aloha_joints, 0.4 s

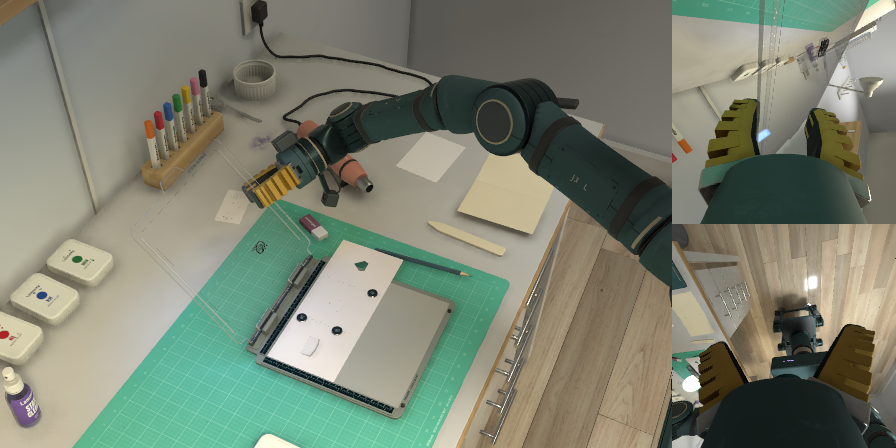R joints -32 39 2 65 -18 88 37, 555 57 1216, 0 0 -100, 0 -100 0, 87. L joints 59 60 -28 51 -66 65 -93, 128 885 914, -82 48 -30, -56 -61 56, 50. Torso joints 104. Camera -728 303 1870, 63 32 -71, 45 -89 0
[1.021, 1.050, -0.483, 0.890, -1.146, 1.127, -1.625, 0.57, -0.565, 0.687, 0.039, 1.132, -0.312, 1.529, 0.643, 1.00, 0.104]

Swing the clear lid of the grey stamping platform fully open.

[1.173, 1.195, -0.358, 0.616, -1.121, 0.952, -2.106, 0.55, -0.565, 0.686, 0.039, 1.133, -0.312, 1.528, 0.643, 1.00, 0.104]
